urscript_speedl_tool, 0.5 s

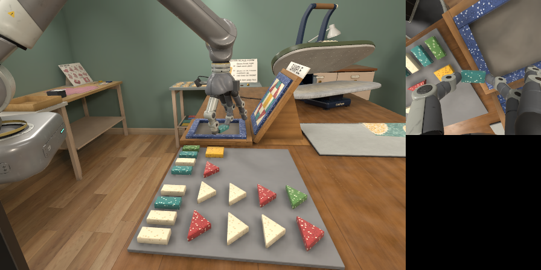R 54 260 767, 0 100 0, 60 0 80, 52, tips 0 -39 176, 30 114 166, 0 36 178, -30 111 167. Base. Camera 340, -1 36 93, 100 4 0

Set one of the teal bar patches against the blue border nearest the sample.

speedl(in_tool([0.023, 0.177, 0.017, 0.00, 0.00, -0.69]), a=5)
rq_move(193)
set_thumb([0.000, 0.000, 0.000])
set_index([0.000, 0.000, 0.000])
set_middle([0.000, 0.000, 0.000])
set_ring([0.000, 0.000, 0.000])
set_base([0.000, 0.000, 0.000])
